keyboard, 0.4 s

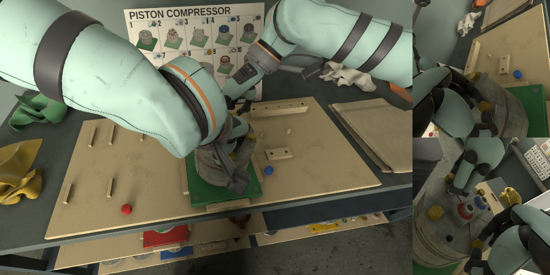R 59 297 297, -1 100 0, -92 -1 -39, 4, tips 15 26 90, 16 48 91, 5 36 61. L 45 299 197, 0 100 -1, -63 -1 -77, 6, tips 14 -25 91, 15 -52 92, 5 -37 62. Base. Head -1 37. Camera 461, 0 78 63, 100 0 0

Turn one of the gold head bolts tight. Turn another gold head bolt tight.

R> d1 w1 e20 x4 thumb 0 2 0 index 0 -3 -1 middle 0 0 -3 L> d2 e20 x6 thumb 0 -3 -3 index 1 6 -2 middle 0 0 -3
